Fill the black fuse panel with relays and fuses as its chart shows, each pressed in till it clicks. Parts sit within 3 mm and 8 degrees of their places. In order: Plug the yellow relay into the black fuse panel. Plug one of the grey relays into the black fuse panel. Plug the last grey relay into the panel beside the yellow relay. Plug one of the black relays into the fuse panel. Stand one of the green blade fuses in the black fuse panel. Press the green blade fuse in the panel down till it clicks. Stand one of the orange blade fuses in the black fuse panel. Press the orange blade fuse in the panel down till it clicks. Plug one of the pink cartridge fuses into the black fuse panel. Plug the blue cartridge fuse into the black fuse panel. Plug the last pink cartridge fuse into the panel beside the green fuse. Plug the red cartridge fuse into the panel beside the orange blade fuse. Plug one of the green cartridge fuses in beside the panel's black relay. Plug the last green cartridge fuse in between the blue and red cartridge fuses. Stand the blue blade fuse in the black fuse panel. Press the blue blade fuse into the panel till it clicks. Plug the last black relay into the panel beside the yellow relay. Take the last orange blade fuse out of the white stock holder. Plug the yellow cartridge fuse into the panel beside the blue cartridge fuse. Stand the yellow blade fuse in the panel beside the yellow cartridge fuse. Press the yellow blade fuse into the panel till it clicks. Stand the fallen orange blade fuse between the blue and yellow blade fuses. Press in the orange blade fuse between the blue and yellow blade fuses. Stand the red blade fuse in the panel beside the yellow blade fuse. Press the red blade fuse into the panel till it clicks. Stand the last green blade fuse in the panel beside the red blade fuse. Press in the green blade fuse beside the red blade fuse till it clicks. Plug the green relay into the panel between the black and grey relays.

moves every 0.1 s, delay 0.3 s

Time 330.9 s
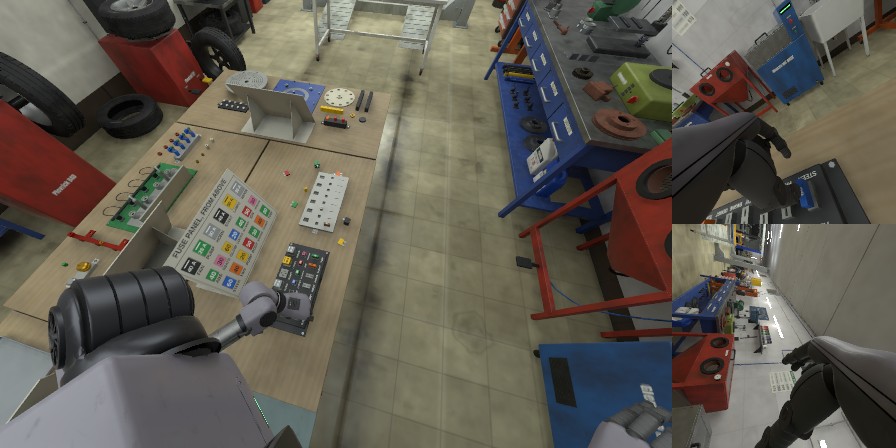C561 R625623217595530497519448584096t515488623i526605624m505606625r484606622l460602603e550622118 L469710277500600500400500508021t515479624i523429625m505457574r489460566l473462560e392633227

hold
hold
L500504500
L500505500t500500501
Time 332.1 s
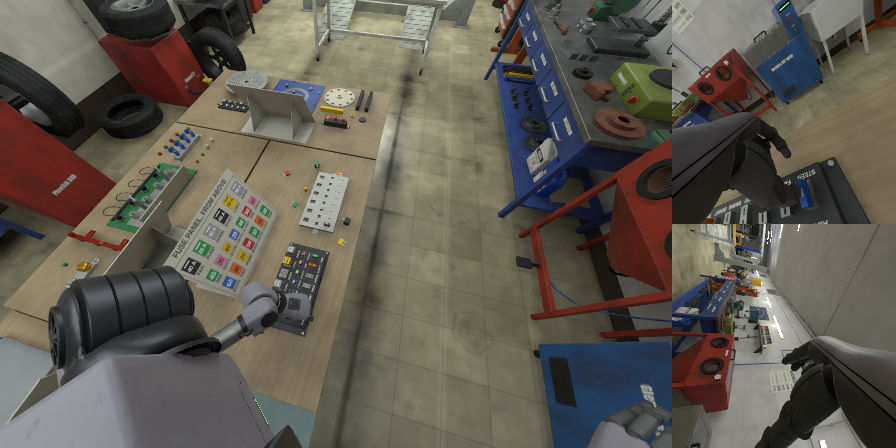C561 R625624217595530497519448584096t515488623i526605624m505606625r484606622l460602603e550622118 L468711277499600500400499508020t515478625i523429625m505457574r489460566l473462560e393633227

hold
Lt500501500
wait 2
L500502499
L500497500t500502501
L499486502500499500500
L497476506501497501500
L494475513504492504500
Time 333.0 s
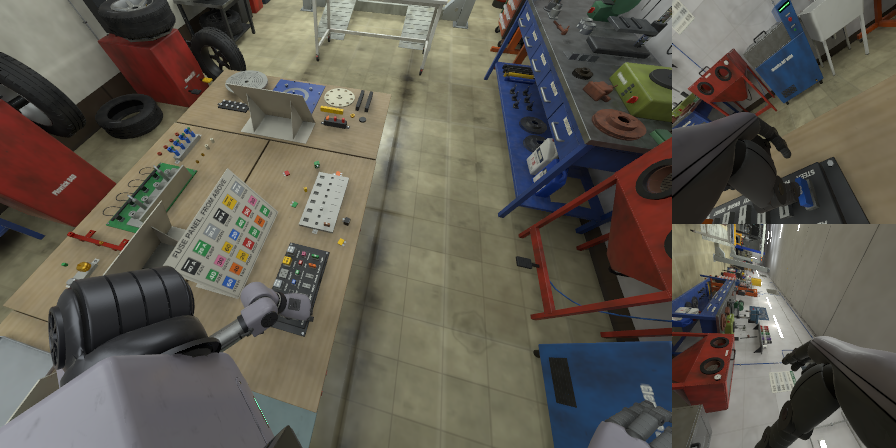C561 R625624217595530497519448584096t515488623i526605624m505606625r484606622l460602603e550622118 L468711277499600500400499508019t515477624i523429625m505457574r489460566l473462560e393633227

L490479521506488506500t500501499i500498500
L488485525507486507500
L487489528508485508500
L488493527508484508500
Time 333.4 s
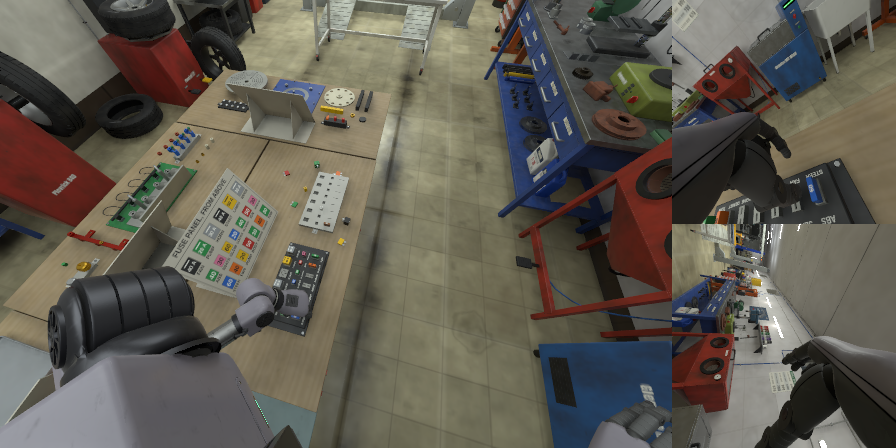C561 R625623217595530497519448584096t515488623i526605624m505606625r484606622l460602603e550622118 L467705278498600501400498505021t515479625i523429625m505457574r489460566l473462560e391631226

L488495526508484508500
L487497527509485508500
L487497527509485508500
L487498527509484508500
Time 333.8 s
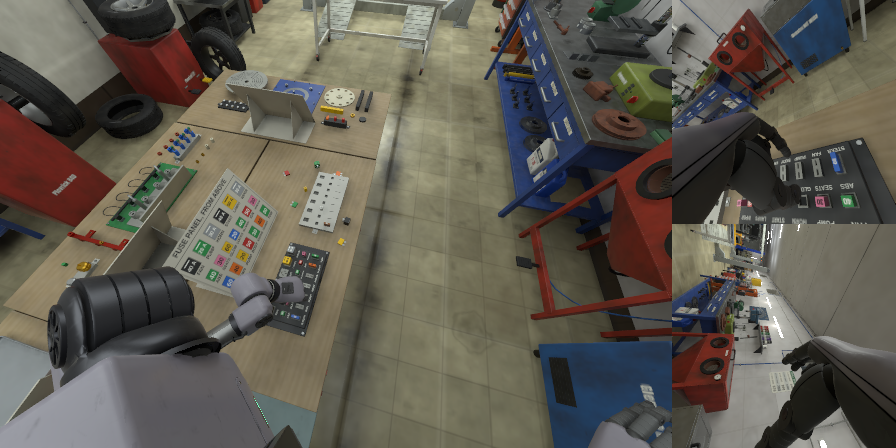C561 R625623217595530497519448584096t515488623i526605624m505606625r484606622l460602603e550622118 L461698291485598510403487480023t515480624i523427625m505457574r489460566l473462560e391631226

L487499527510484508500
L487499527510485508500
L487499527510485508500
L487500526510485507500
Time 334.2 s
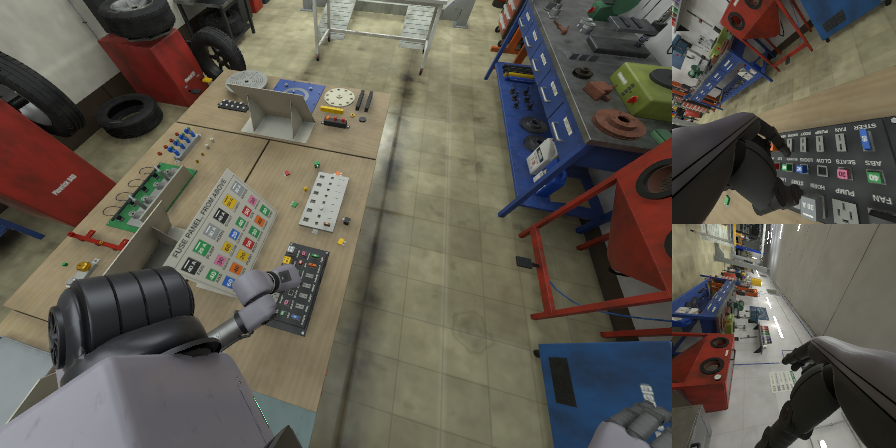C561 R625623217595530497519448584096t515488623i526605624m505606625r484606622l460602603e550622118 L455697302471594517412481458023t515480624i523427625m505457574r489460566l473462560e393633228

L487500525510485507500
L487500526510485508500
L487500526510485508500
L487501525511485507500
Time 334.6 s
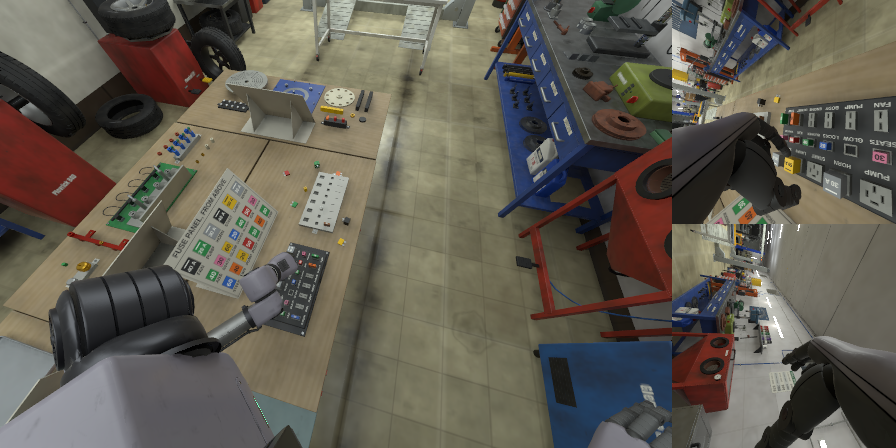C561 R625623217595530497519448584096t515488623i526605624m505606625r484606622l460602603e550622118 L449696313458588521425480437023t515480624i523427625m505457574r489460566l473462560e395637232

L486501525511485507500
L486501525511485507500
L487501525511485507500
L487501524511485507500
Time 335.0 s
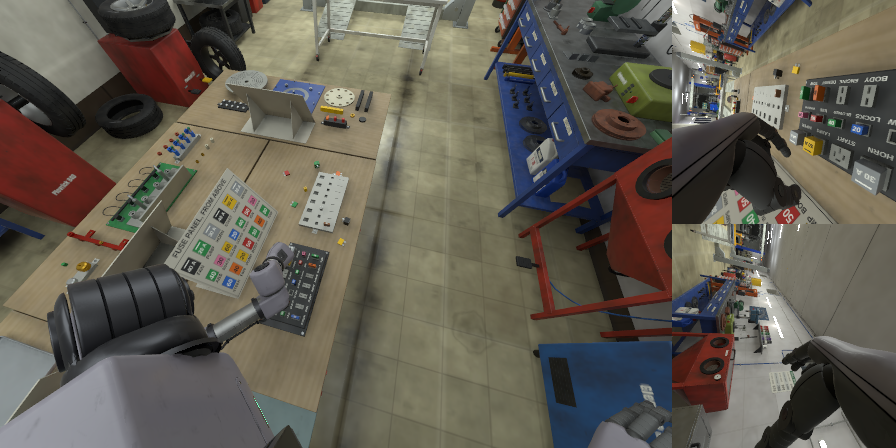C561 R625623217595530497519448584096t515488623i526605624m505606625r484606622l460602603e550622118 L443696324445580523442483420023t515480624i523427625m505457574r489460566l473462560e398641239

L487501523511486506500
L486501524511486506500
L486501524511486506500
L487500524512486507500
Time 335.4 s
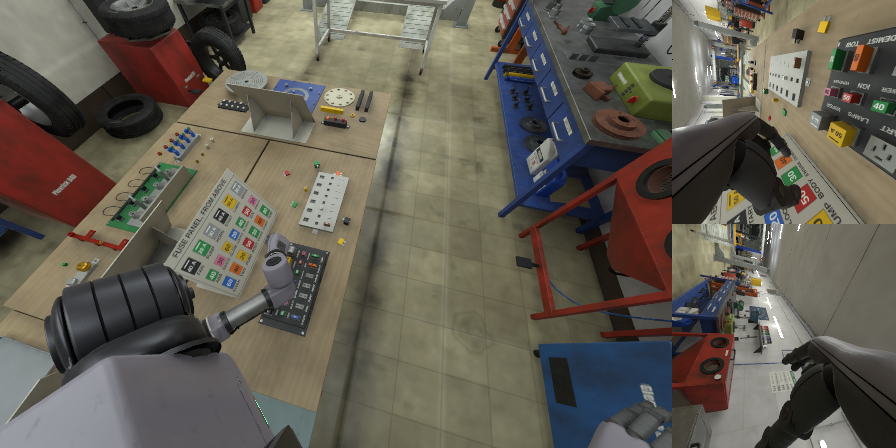C561 R625623217595530497519448584096t515488623i526605624m505606625r484606622l460602603e550622118 L437696334433571521463492408023t515480624i523427625m505457574r489460566l473462560e401645248

L488500522511487507500
L488500520510488506500
L490499517509490504500
L494500510505494502500
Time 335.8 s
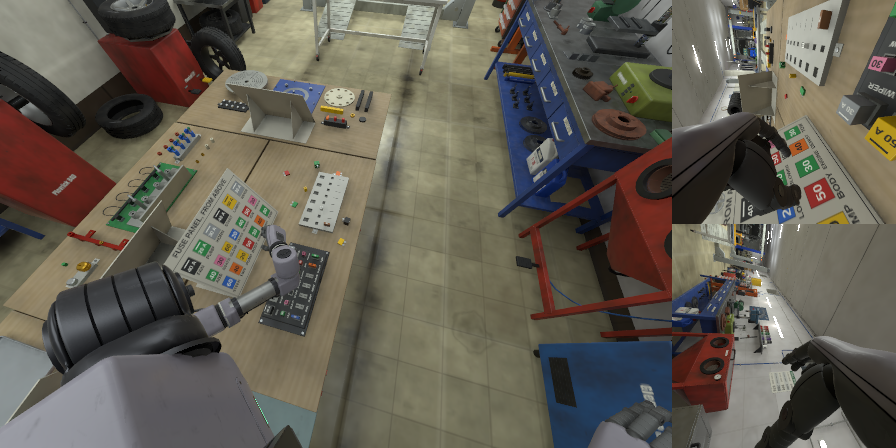C561 R625623217595530497519448584096t515488623i526605624m505606625r484606622l460602603e550622118 L432695342424563518480503402023t515480624i523427625m505457574r489460566l473462560e406648257

L499500503502498501500
L500500500
hold
B501500499
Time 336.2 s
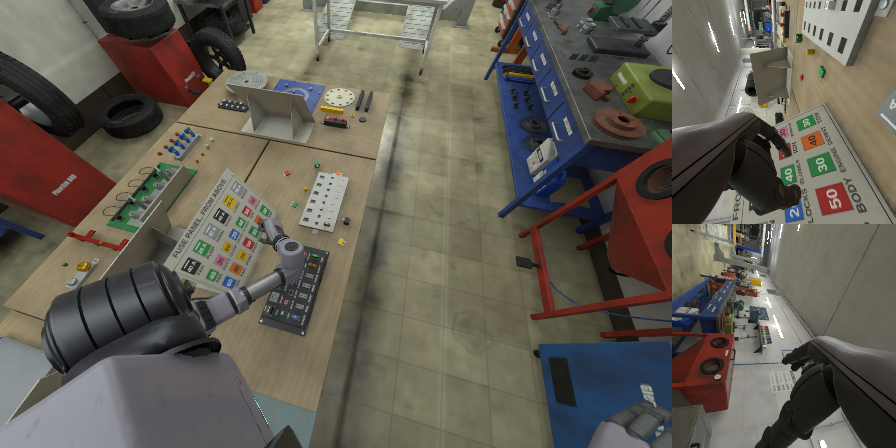C561 R625623217595530497519448584096t515488623i526605624m505606625r484606622l460602603e550622118 L427695350418555513496516401023t515480624i523427625m505457574r489460566l473462560e410649265

B508500493
B521499481
B536499468
B548499456
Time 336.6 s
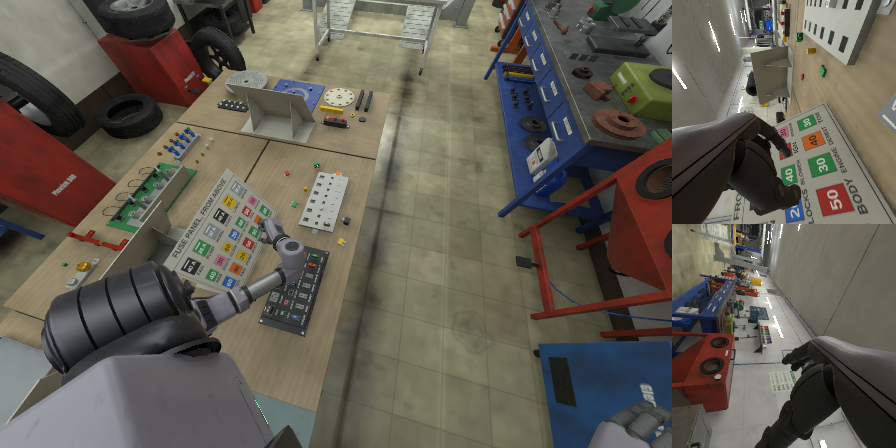C561 R625624217595530497519449584096t515488623i526605624m505606625r484606622l460602603e550622118 L427695350417555513496517402023t515480624i523427625m505457574r489460566l473462560e411649265

B556498449
B561498444
B562497444
B557498448
